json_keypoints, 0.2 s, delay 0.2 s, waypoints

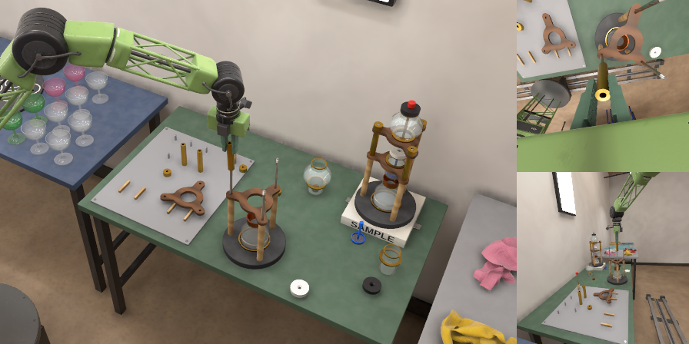R 943 -180 380, 4 -3 -100, 75 -66 5, 19. Base. Camera 559 -1425 1556, 26 67 -69, 95 -32 4
{"arm": {"points": [938.0, -176.4, 499.4, 927.9, -166.6, 378.6, 957.2, -192.4, 380.4]}, "base": [0.0, 0.0, 0.000]}

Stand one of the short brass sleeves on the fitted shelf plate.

{"arm": {"points": [943.4, -180.0, 466.2, 933.9, -171.4, 345.9, 957.4, -192.1, 346.7]}, "base": [-0.1, 0.1, 0.000]}
